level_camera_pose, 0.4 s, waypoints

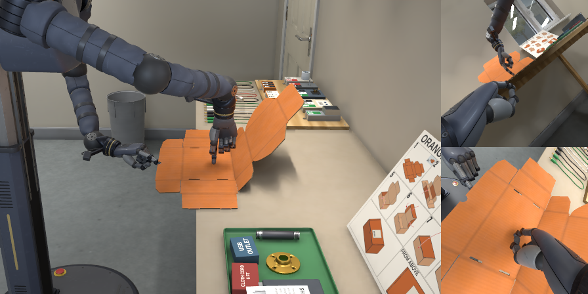R 6 620 1343, -3 86 -52, 5 52 85, 0, tips 33 78 95, 29 109 122, 5 40 64, -10 38 59, -22 38 54. L -220 732 1468, 64 74 -20, -71 67 22, 0, tips 32 -78 95, 29 -110 121, 6 -40 64, -10 -37 59, -22 -37 55. Base. Camera 1505, 1 40 92, 100 -3 0
R502655586497586448505552585000t500500500i500500500m500500500r500500500l500500500 L445683617564574480429567522000t500500500i500500500m500500500r500500500l500500500 B500500500

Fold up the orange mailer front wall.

R501657585497584446505554584000i500510496 L448669615563575479429566523000
